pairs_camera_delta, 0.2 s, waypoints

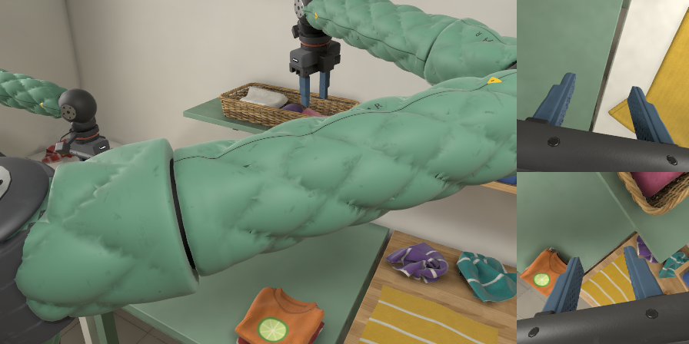R 133 -178 904, 8 79 61, 81 -40 42, 46. L -439 20 1047, 4 88 48, -87 -21 46, 58. Base. Camera 1558, 3 -89 -46

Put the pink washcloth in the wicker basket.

R: position x=-1 y=+11 z=-19 rotation rx=-0.6 ry=+2.5 rz=+2.8 | L: position x=+0 y=+0 z=+0 | base forward=+0 left=+0 turn_left=+0.0
